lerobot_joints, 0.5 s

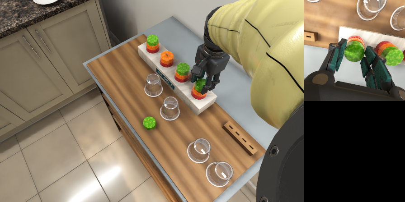R joints 147 8 11 96 -15 -53 51, 774 -189 1018, -1 0 -100, 58 81 0, 45. Torso joints 551. Camera 360 -203 1566, 44 23 -87, 41 -91 -3
{"j1.pos": 146.9, "j2.pos": 7.6, "j3.pos": 11.3, "j4.pos": 96.4, "j5.pos": -15.4, "j6.pos": -53.2, "j7.pos": 50.7, "grip.pos": 40, "t1.pos": 551.4}

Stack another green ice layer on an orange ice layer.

{"j1.pos": 146.8, "j2.pos": 8.2, "j3.pos": 12.5, "j4.pos": 96.7, "j5.pos": -17.6, "j6.pos": -53.2, "j7.pos": 46.2, "grip.pos": 35, "t1.pos": 551.5}
